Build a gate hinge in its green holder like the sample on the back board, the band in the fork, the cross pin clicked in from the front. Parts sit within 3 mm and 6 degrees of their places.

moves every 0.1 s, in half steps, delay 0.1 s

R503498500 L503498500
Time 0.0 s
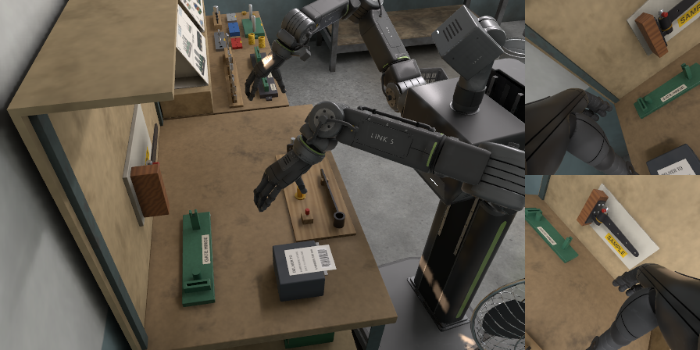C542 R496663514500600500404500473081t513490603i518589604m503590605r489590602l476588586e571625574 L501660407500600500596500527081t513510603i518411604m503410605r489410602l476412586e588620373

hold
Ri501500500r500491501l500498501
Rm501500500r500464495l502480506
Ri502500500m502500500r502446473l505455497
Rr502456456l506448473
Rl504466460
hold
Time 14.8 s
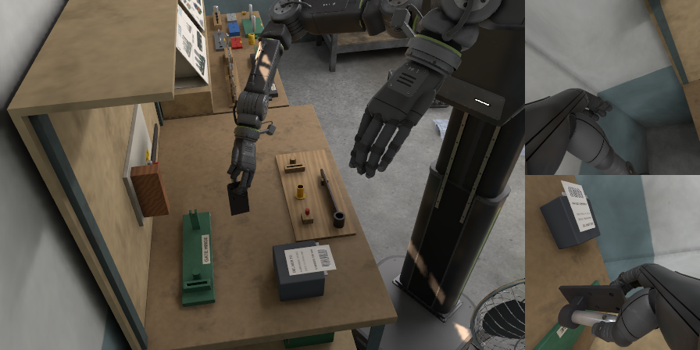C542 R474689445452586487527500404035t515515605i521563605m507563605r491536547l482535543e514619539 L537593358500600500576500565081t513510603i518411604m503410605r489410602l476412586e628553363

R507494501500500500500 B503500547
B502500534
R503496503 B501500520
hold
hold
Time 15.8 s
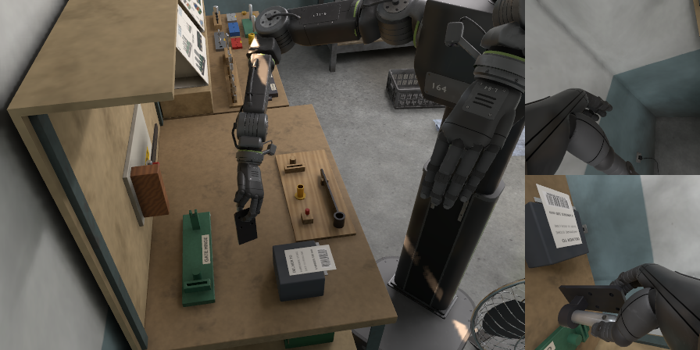C542 R478689424454587481539500408035t515515605i521563605m507562605r491536547l482535543e504619519 L552593347500600500567500574081t513510603i518411604m503410605r489410602l476412586e644553364

hold
hold
R492500491500504500500
R475504480500508500500
R449512463500514500500
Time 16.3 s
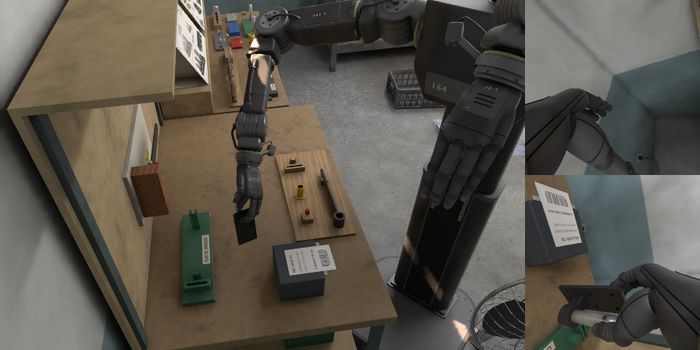C542 R477690424454587481538500408035t515515605i521563605m507563605r491536547l482535543e504619519 L552593347500600500567500574081t513510603i518411604m503410605r489410602l476412586e644553364

R430516449500518500500
R414522439500524500500
R406524433499526501500
R406526436500526503500
R416526443500524503500
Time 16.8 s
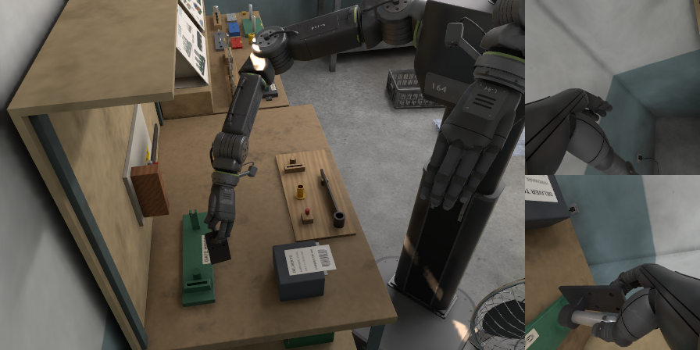C542 R459695412452587488524500403035t515515605i521563605m507563605r491536547l482535543e502625504 L552593347500600500567500574081t513510603i518411604m503410605r489410602l476412586e644553364

R438526457500520503500
R461524471500516503500
R483516486
R496506496
hold
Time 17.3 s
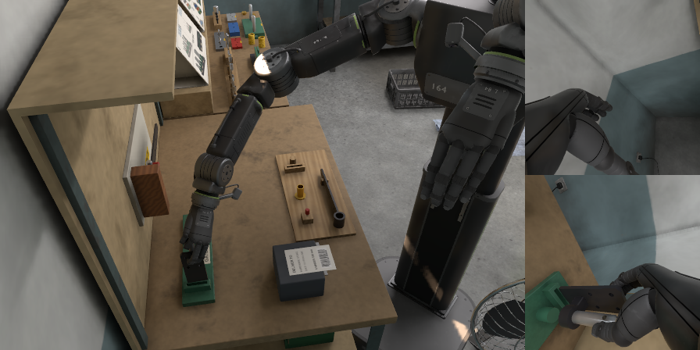C542 R448701405451587495512501401035t515515605i521563605m507563605r491536547l482535543e503632487 L552593347500600500567500574081t513510603i518411604m503410605r489410602l476412586e645553364

hold
hold
hold
R504496499
R503496497500502503500
R503498497
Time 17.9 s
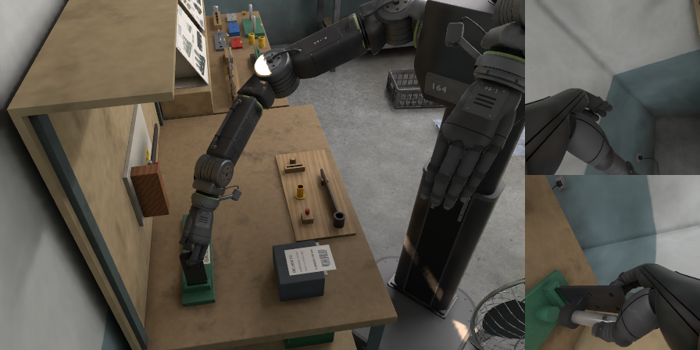C542 R448702405450587495512501401035t515515605i521562605m507563605r491536547l482535543e504632486 L552593347500600500567500574081t513510603i518411604m503410605r489410602l476412586e645553364

hold
R503500500501502501500
R504502501
R504504501
R506506503
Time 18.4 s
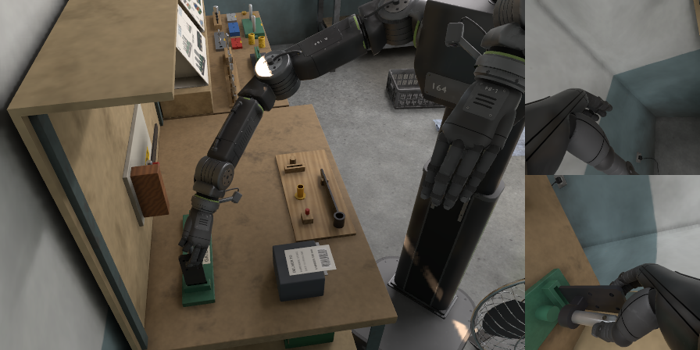C542 R447703404449586496510502401035t515515605i521562605m507563605r491536547l482535543e504633485 L552593347500600500567500574081t513510603i518411604m503410605r489410602l476412586e645553364

R506506500
R506506500
R506508500
R507510501
R504512501
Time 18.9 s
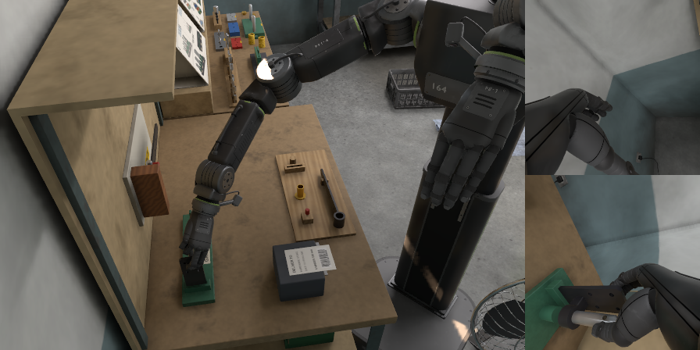C542 R447705404449586496510502401035t514515605i521562605m507563605r491536547l482535543e505634484 L552593347500600500567500574081t513510603i518411604m503410605r489410602l476412586e645553364

R504512501
R506510500
R507508501
hold
hold
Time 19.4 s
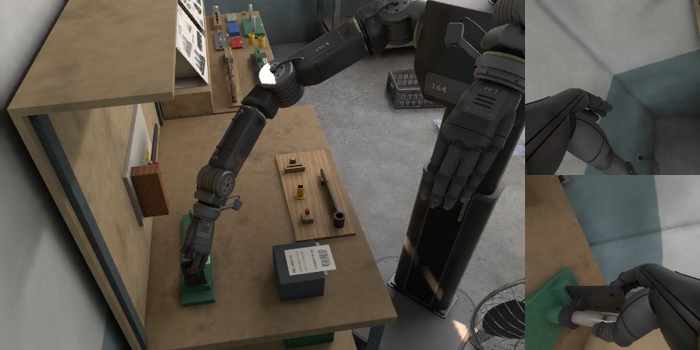C542 R447709404449586496510502401035t514515605i521562605m507563605r491536547l482535543e506636482 L552593347500600500567500574081t513510603i518411604m503410605r489410602l476412586e644553364

hold
hold
R503498500t501537486i497481495m498481493
Rt500513498i499494499m499493498
Rt500499500i500501500m500501500
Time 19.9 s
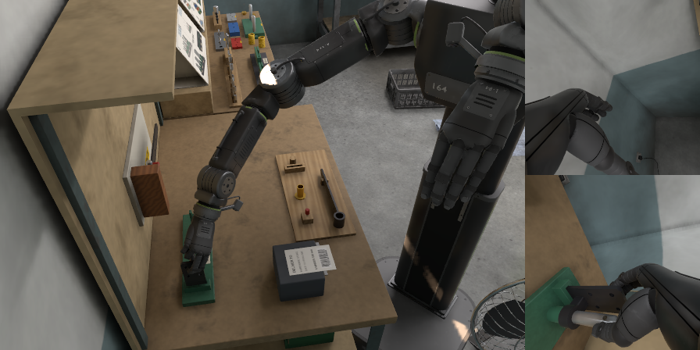C542 R447709404449586496510502401036t514514605i521563605m506563605r491536547l482535543e506637482 L552593347500600500567500574081t513510603i518411604m503410605r489410602l476412586e644553364

hold
Rt500499500i500502500m501502500
R504498501t500499499i500503500m500502500
Rt500496499i500506500m500506500r500499501l500500501
Rt499492499i500510500m499509500r501498503l501498502
Rt499494500i499506500m499506500r500499505l501498504
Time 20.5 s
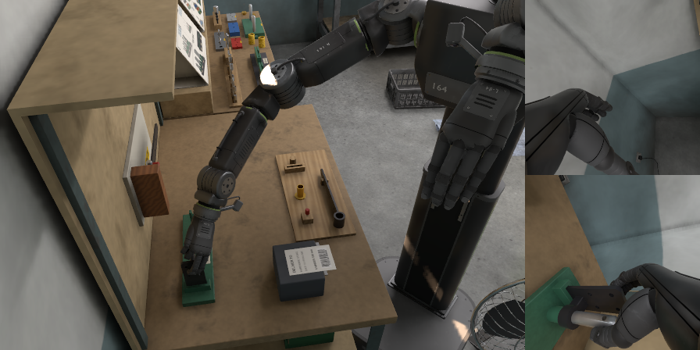C542 R447709404449586496510502401044t514510604i521567605m507566606r491536547l481535543e506637481 L552593347500600500567500574081t513510603i518411604m503410605r489410602l476412586e644553364

Rt499498501i499502500m499502500l500499503
R504494501t499502501i499498500r500500502l500500502
R504482501t499503500r500500502l500500501
R504466501i500499500l500500501e487474510
R504450501r500500502l500500501
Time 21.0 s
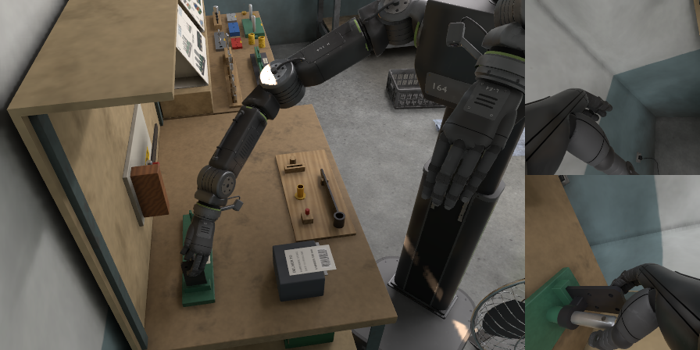C542 R447709404449586496510502401053t513506605i520571605m506572606r492534552l482533547e506636482 L552593347500600500567500574081t513510603i518411604m503410605r489410602l476412586e644553364

R506444503500502500500r500500502l500500501
R515444513499510496500l501500501
R530448527496520493500r500500502l501500501
R549466550493530490500l501500501
R566484567490538487500l500500501
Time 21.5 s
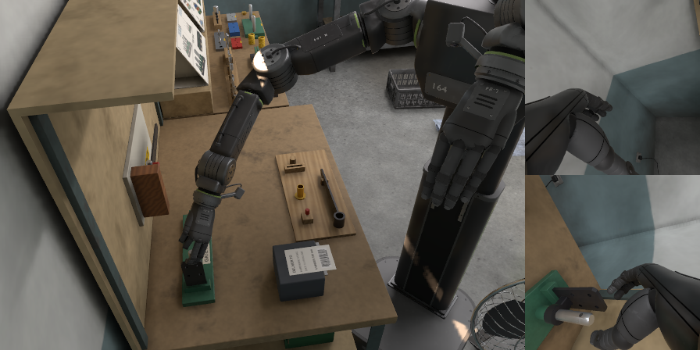C542 R449698406450587498505501400052t512507604i520571606m506572606r492534555l482533549e502629489 L552593347500600500567500574081t513510603i518411604m503410605r489410602l476412586e644553364

R574500578489542486500l500500501
R577508581487544487500
R577512584487544487500
R577514584489544486500
R577516584489544486500
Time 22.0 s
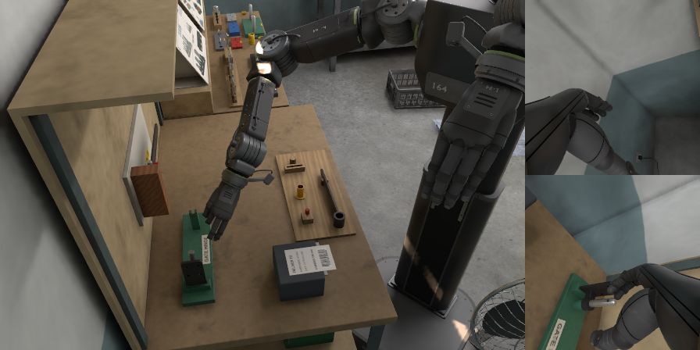C542 R464698422459591505475494403052t512507604i520571606m505572606r492534556l482533550e505631510 L552593347500600500567500574081t513510603i518411604m503410605r489410602l476412586e644553364

R579518583489546486500
R579518583489546486500
R580518584490546484500
R579518585490544484500e515480547
R579520585490544484500
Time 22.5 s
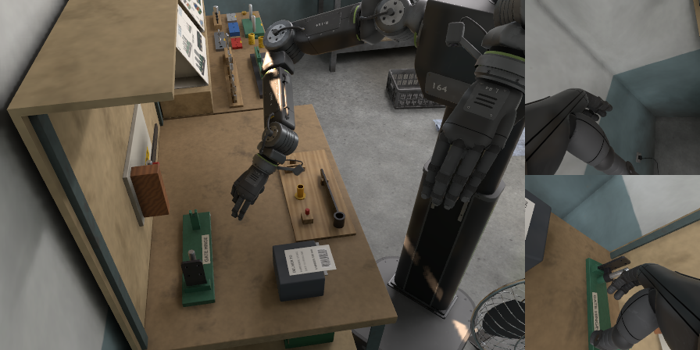C542 R481701440471595508444490418052t512507604i520571606m505572606r492534556l482533550e510630524 L552593347500600500567500574081t513510603i518411604m503410605r489410602l476412586e644553364

R579518585490544484500
R579520585490544484500
R579518585490544484500
R579520588490546484500
R579520588490546484500
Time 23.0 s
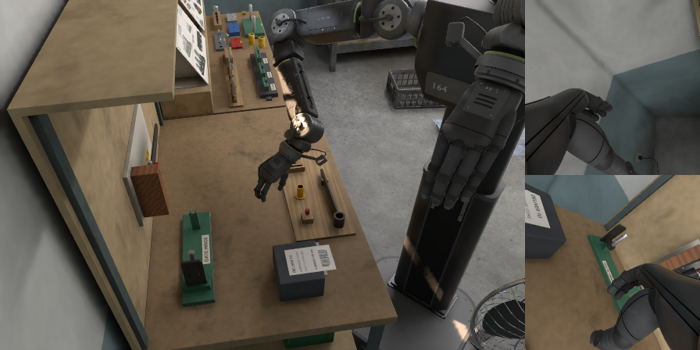C542 R497705458484599506420491441052t512507604i520571606m505572606r492534556l482533550e514625533 L552593347500600500567500574081t513510603i518411604m503410605r489410602l476412586e644553364

R579520585492544486500
R574522581492542486500
R566524573493538487500
R550526557494530489500
R535526538497522491500
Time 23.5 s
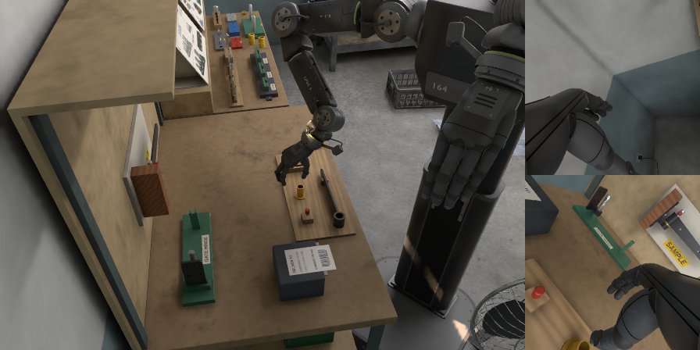C542 R513710475496600501405496470052t512507604i520571606m505572606r492534556l482533550e516622539 L552593347500600500567500574081t513510603i518411604m503410605r489410602l476412586e644553364

R520518520
R511510509500506497500
hold
hold
hold
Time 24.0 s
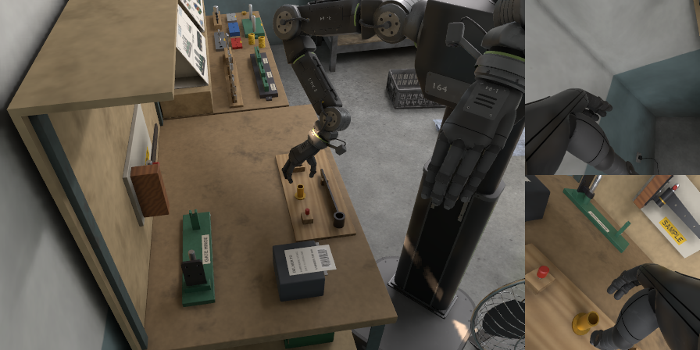C542 R518713480500600500402500480052t512507604i520571606m505572606r492534556l482533550e517623539 L552593347500600500567500574081t513510603i518411604m503410605r489410602l476412586e644553364

hold
hold
R500500500
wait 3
R501508501t500503500i500498500m500497500
R503518503t500506500i500495500m500495500
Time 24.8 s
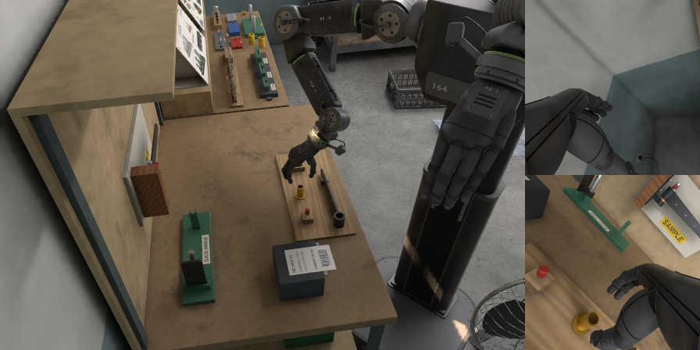C542 R518714480500600500402500480052t512507604i520571606m505572606r492534556l482533550e517623539 L552593347500600500567500574081t513510603i518411604m503410605r489410602l476412586e644553364

R503530503m500495500
R503538503t500505500i500495500m500494500
R501540501t500504500i500495500m500494500
R501538501t500504500
R501530501m500498499r500500499
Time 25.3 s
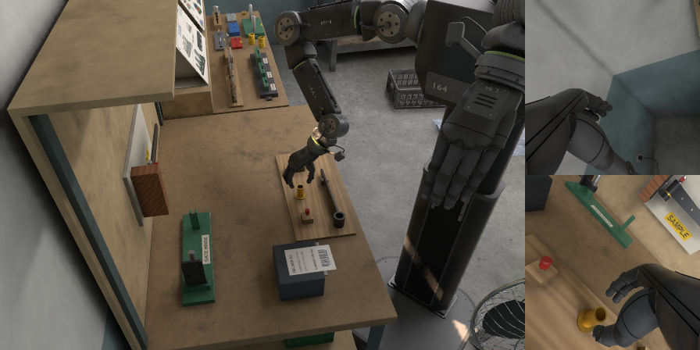C542 R517720480500600500402500480038t513514604i520565606m505564606r492534556l482533550e518628538 L552593347500600500567500574081t513510603i518411604m503410605r489410602l476412586e644553364

R504522501t500501500r500499500
R503512500t500501500
hold
hold
Rr500501500
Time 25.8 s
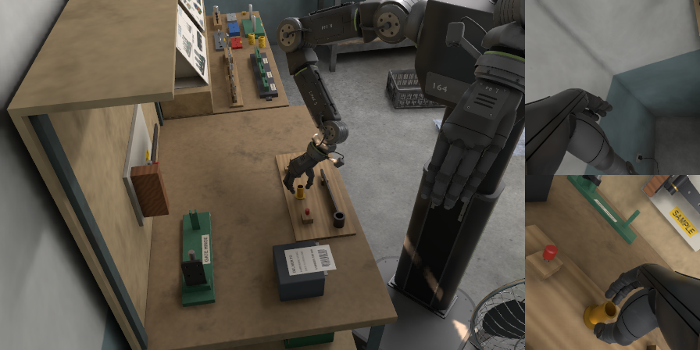C542 R517725480500600500402500480033t513517604i520562606m505562605r492533556l482533550e520631538 L552593347500600500567500574081t513510603i518411604m503410605r489410602l476412586e644553364

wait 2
Rt500504500i500494500m500496501
hold
Rt500504500i500494500m500496500
Rt500504500i500494500m500494500
Rt500504500i500494500m500494500
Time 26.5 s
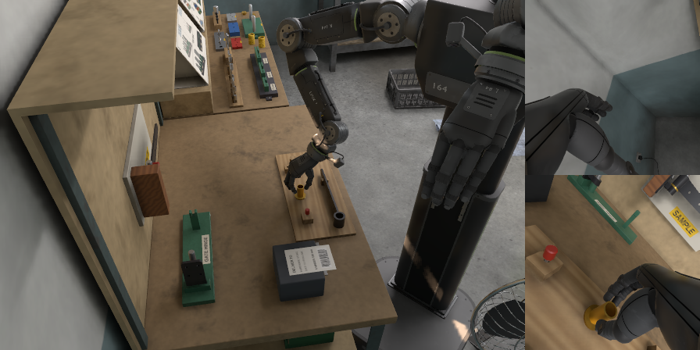C542 R517725480500600500402500480024t513521604i520556606m505558605r492534556l482533550e520631538 L552593347500600500567500574081t513510603i518411604m503410605r489410602l476412586e644553364

Rt500504500i500494500m500495500
Rt500504500i500494500m500494500
Rt500499500i500499500m500494500
Rt500502499i499497499m500499499
Rt501508498i499495498m500498498r500500499
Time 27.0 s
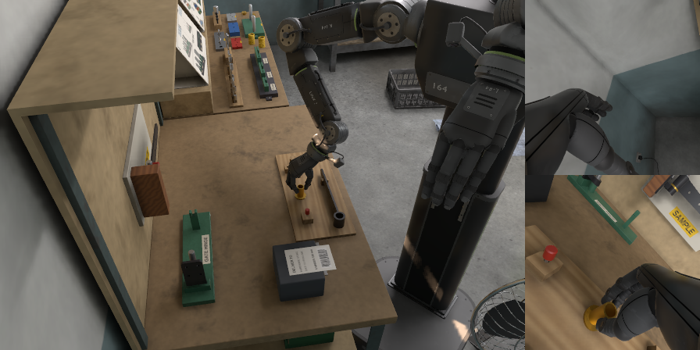C542 R517725480500600500402500480017t513522605i520551606m505550606r492534556l482533550e519631538 L552593347500600500567500574081t513510603i518411604m503410605r489410602l476412586e644553364

Rt501513497i499494498m500498498r500500497l500500498
Rt501511498l501500498
R503490500
R503474500m499496498r500500498l501500498
R499454499r500500498
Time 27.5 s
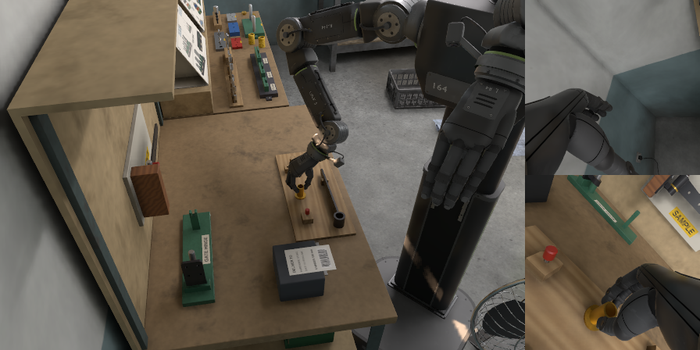C542 R518724480500600500402500480015t513524605i520550606m506551605r492534553l483533548e519631538 L552593347500600500567500574081t513510603i518411604m503410605r489410602l476412586e644553364

R494436494t501510497r500500498l500500498
R479424479r500500498l500500498
R458422454i499494498r500500498
R437432433t501511497i499493498r500500498l500500498
R421446417500498500500t501512497r500500498
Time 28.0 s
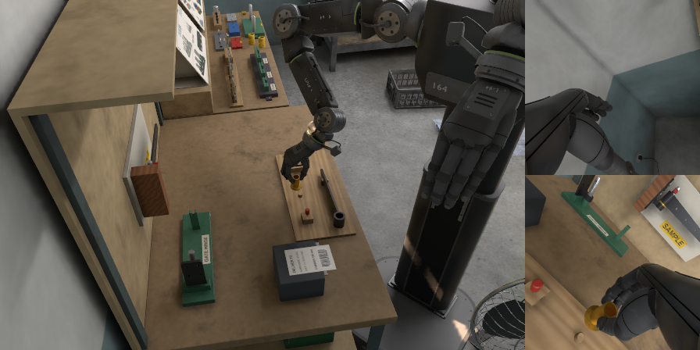C542 R512710475500600500402500480014t513524604i521550606m505551605r492534550l482533545e517623539 L552593347500600500567500574081t513510603i518411604m503410605r489410602l476412586e644553364

R414458410r500501498l500501499e480516466
R410464406l500501499
R410466406m500495498
R410466406
R412466407
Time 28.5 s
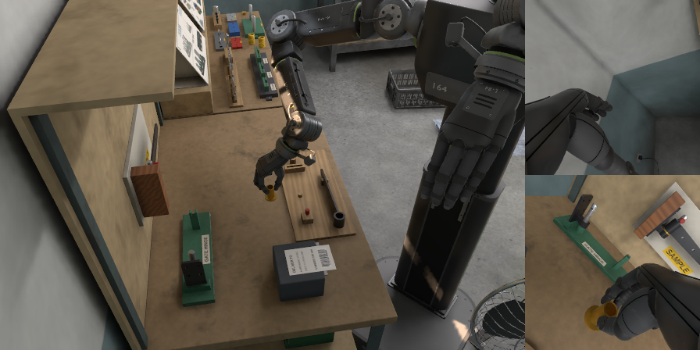C542 R493702456501600501402501479014t513524604i521550606m505551605r492535548l482534543e513626531 L552593347500600500567500574081t513510603i518411604m503410605r489410602l476412586e644553364

R412466407r499501499l500501499
R410466406
R412468405e481530412
R410468406
R412468407
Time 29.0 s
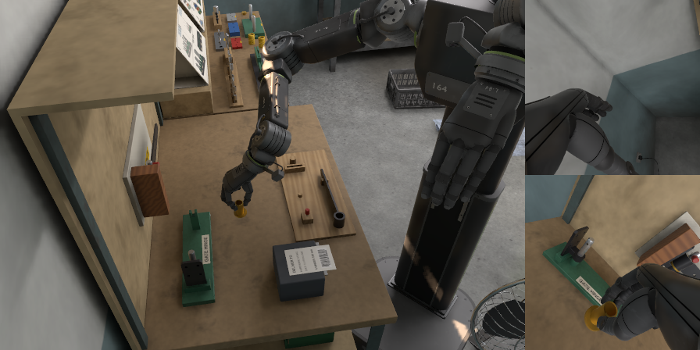C542 R473696435501600501402501479014t513524604i521550606m505551605r491535547l482535542e509635516 L552593347500600500567500574081t513510603i518411604m503410605r489410602l476412586e644553364

R412468407
R412468407
R414478410i498492497r500501500
R421494417
R440512436
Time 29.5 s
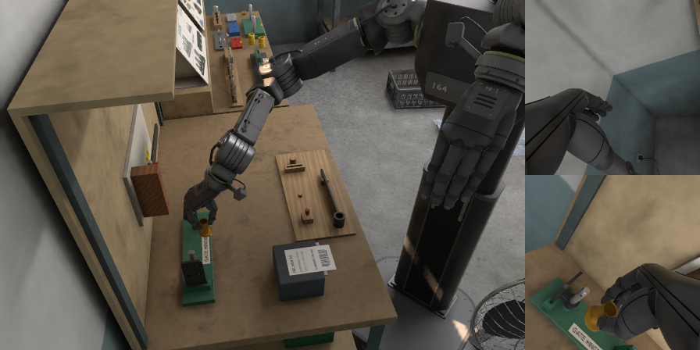C542 R453690415502600500402502479014t513524604i521550606m505551605r491536547l482535542e506638493 L552593347500600500567500574081t513510603i518411604m503410605r489410602l476412586e644552364

R464528460
R485530482
R496520496
hold
hold
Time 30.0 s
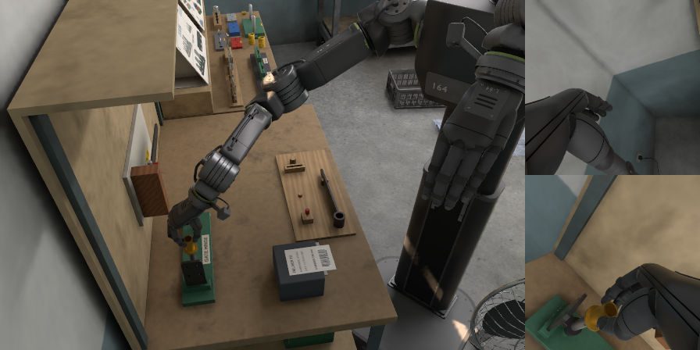C542 R446694408501600500402501479014t513524604i521550606m505551605r491536547l482535542e508638478 L552593347500600500567500574081t513510603i518411604m503410605r489410602l476412586e645552364

hold
hold
R501500501497498500500
R501502501494498500500
R501502501493500499500m501496499
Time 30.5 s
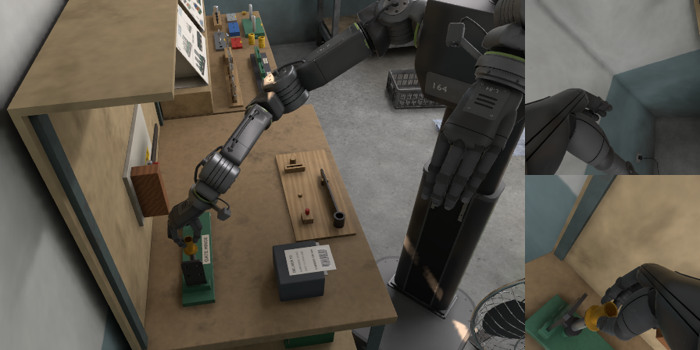C542 R446695408500600499402500478014t513524604i521550606m505551605r491536547l482535542e508639478 L552593347500600500567500574081t513510603i518411604m503410605r489410602l476412586e644552364

R503502503
R503502503
R503504503497500500500
R501506501
R501508501
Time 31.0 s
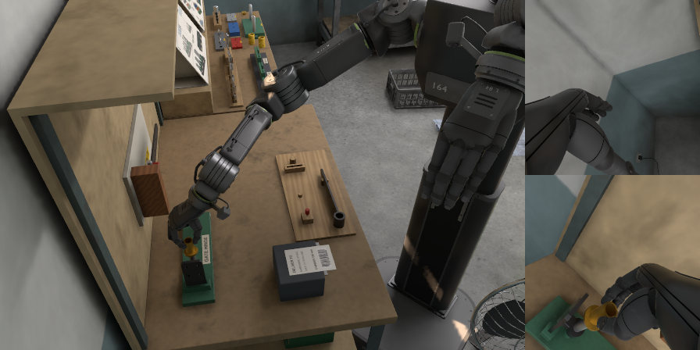C542 R446696408501600496402500478014t513524604i521550606m506551605r491536547l482535542e508639479 L552593347500600500567500574081t513510603i518411604m503410605r489410602l476412586e644552364

R504510501
R504512501
R504518501
R503524500
R503532500
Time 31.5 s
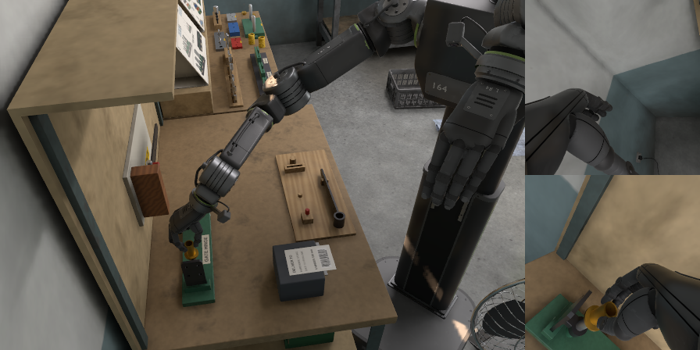C542 R446700408501600496402500478014t513524604i521550606m506551605r491536547l482535542e509640479 L552593347500600500567500574081t513510603i518411604m503410605r489410602l476412586e644552364

R503538500
R504540501
R504540501
R503534503
R503528500
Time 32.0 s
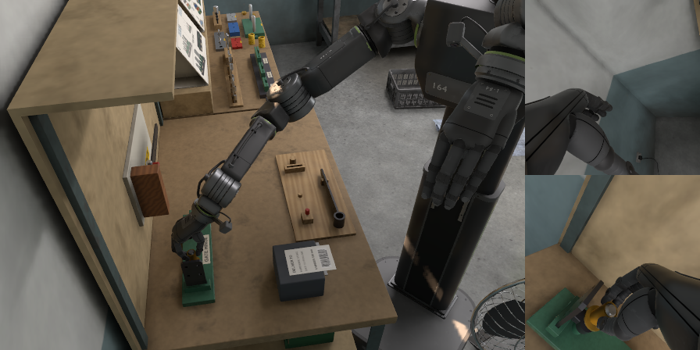C542 R446708408501600496402500478014t512524604i521550606m506551605r491536547l482535542e511643475 L552593347500600500567500574081t513510603i518411604m503410605r489410602l476412586e644552364

R503520500
R504512501
R504506501
hold
hold
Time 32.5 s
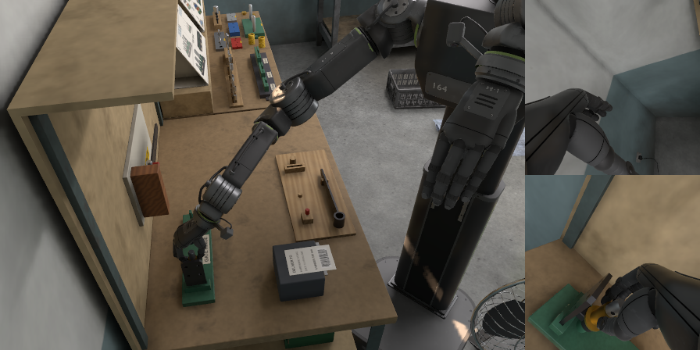C542 R446712408501600496402500478014t512524604i521550605m506551605r491536547l482535542e513644473 L552593347500600500567500574081t513510603i518411604m503410605r489410602l476412586e644552364

hold
Rt501507498i499497499m500498499
Rt500499500i500499500m500499500
Ri500501500m500501500
Rt500498500i500502500m500502500
Rt500498500i500502500m500503500
Rt500498500i500503500m500503500
Rt500494500i500510500m500508500r500498502l500499503
Rt500496500i499509500r500498503
Rr500498506l501498505
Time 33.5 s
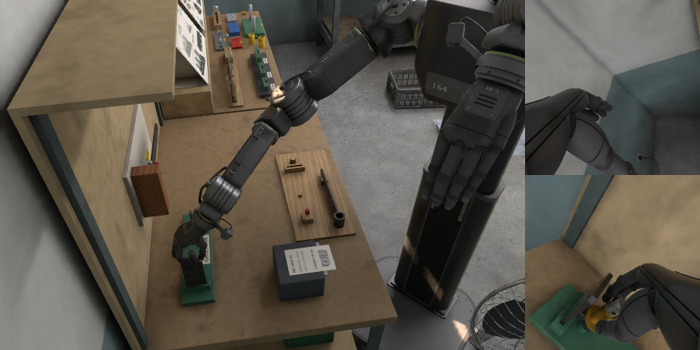C542 R446712408501600496402500478027t512518605i521557606m506558605r491535548l482535544e513644472 L552593347500600500567500574081t513510603i518411604m503410605r489410602l476412586e644552364

Rt501500500m499502500l500499502
hold
Rr500500502l500500501
R501490501r500500502e494492497
R501474501e489488506
R503458503l501500501e484486515
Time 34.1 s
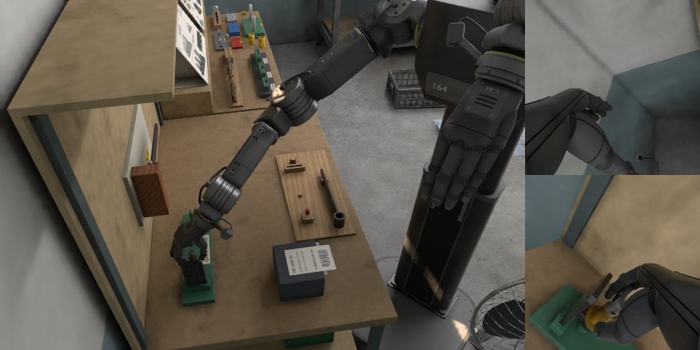C542 R446712408501600496402500478031t513517605i520561606m505561605r491534554l482533547e512644473 L552593347500600500567500574081t513510603i518411604m503410605r489410602l476412586e644553364

R504448501r500500501l501500501e484484518
R504444501l500500501
R504442501l500500502
R521444504499496499500
R548450509499492499500
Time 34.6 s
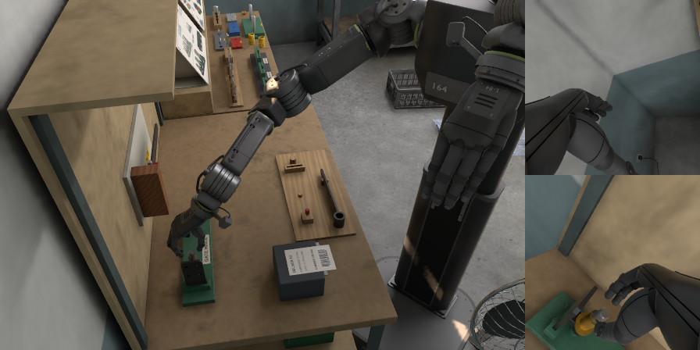C542 R446702408501600496402500478031t513517605i520561606m505561605r491534555l482533549e509641478 L552593347500600500567500574081t513510603i518411604m503410605r489410602l476412586e644553364

R582468515497490497500
R609488519494488497500
R626508522493486496500
R633518524493484496500
R634522522494484494500e511512559
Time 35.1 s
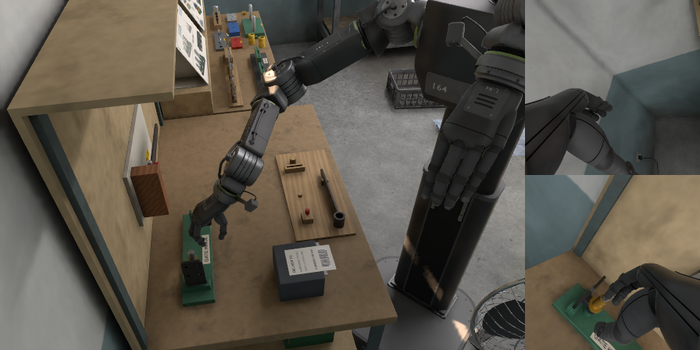C542 R463696410502600493404500472031t513518605i520561606m505561605r491534556l482533550e508642493 L552593347500600500567500574081t513510603i518411604m503410605r489410602l476412586e644553364

R636522521494484494500
R630524521494486494500
R621526521494486494500
R600528516496488496500
R573528512496490496500
